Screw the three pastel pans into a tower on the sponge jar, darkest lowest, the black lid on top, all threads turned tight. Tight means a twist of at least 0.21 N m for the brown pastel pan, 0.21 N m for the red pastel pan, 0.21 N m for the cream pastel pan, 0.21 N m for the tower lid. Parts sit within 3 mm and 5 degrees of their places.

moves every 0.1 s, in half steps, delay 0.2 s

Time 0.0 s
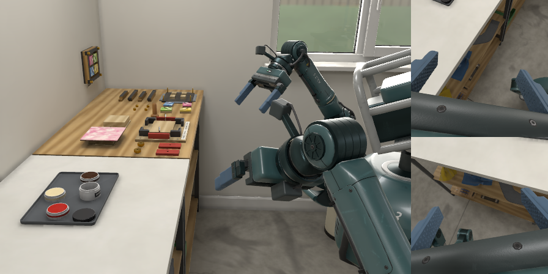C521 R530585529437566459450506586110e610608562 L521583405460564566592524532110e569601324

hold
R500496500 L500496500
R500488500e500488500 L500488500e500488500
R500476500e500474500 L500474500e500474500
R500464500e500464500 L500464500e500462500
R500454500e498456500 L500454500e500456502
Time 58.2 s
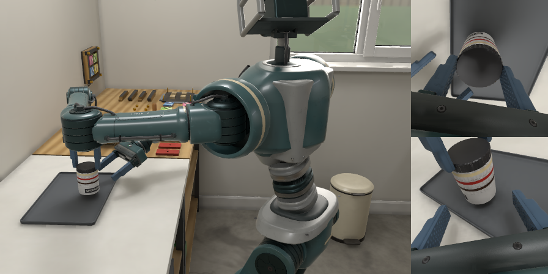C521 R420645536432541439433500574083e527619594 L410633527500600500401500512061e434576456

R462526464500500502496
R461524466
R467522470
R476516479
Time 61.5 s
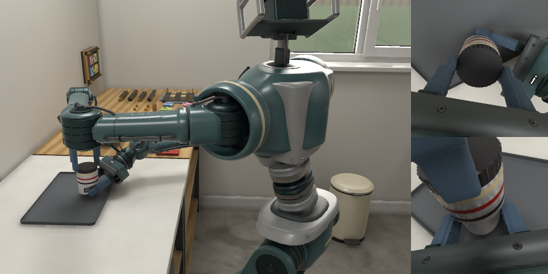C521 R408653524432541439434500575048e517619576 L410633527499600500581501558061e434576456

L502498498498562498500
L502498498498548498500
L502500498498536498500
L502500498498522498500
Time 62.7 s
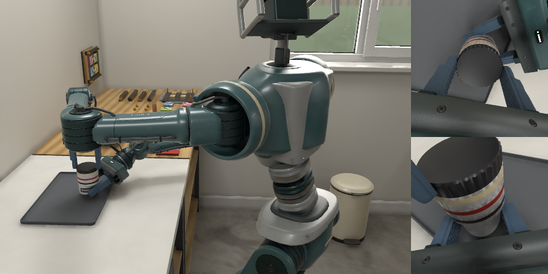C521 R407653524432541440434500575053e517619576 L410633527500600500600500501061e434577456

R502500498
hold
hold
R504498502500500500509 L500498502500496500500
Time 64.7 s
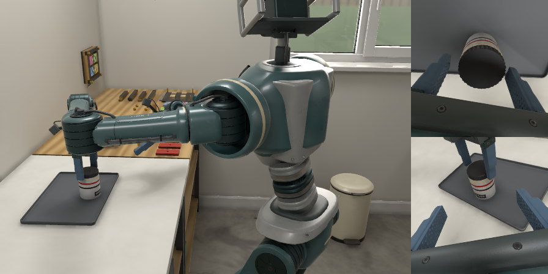C521 R436628549432540439433500574098e542612614 L410638527500600500519500598078e435579457

L500482500
L500462500502500502507
L504444498509500511500
L507436495514500522508
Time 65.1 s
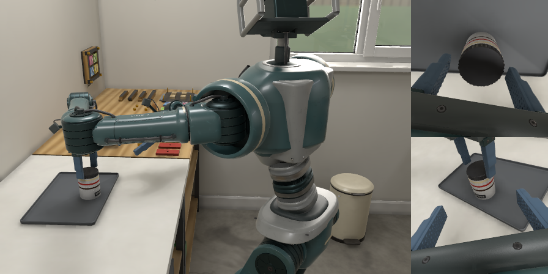C521 R436628549432540439433500574098e542612614 L410634527499600500520500598082e434577456

L517440488517500526500
L528446483517500528505e513478439
L537454478517500528500e517478433
L541464474517500526500e519492436
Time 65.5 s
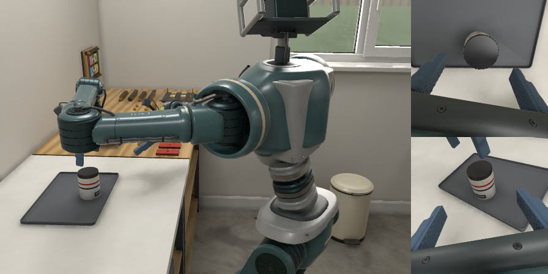C521 R436628549432540438433500574098e542612614 L414622525481597512520492598095e436572445

L537476476514500520500e517500450
R500498500502500500500 L526482485510500515500
L513492493
L504498498502500502503
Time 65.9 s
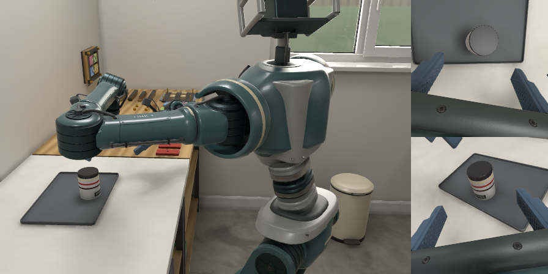C521 R436628549432540439433500574098e542612614 L422615520465591522522485596095e440571433

L500500500500500500500
hold
hold
hold
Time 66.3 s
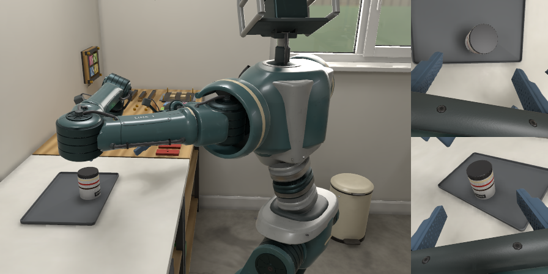C521 R436628549432541439433500574098e542612614 L422615520464590523522485596098e440571433

hold
hold
hold
hold
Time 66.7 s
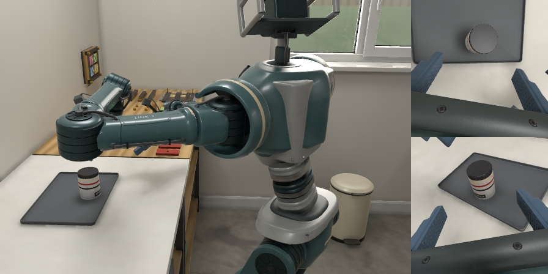C521 R436628549432541439433500574098e542612614 L422615520464591523522485596098e440571433

hold
hold
hold
hold
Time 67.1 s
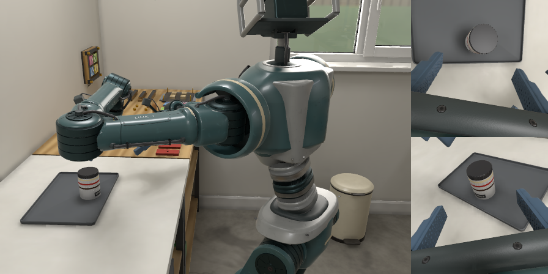C521 R436628549432541439433500574098e542612614 L422615520464591523522485596098e440571433

done
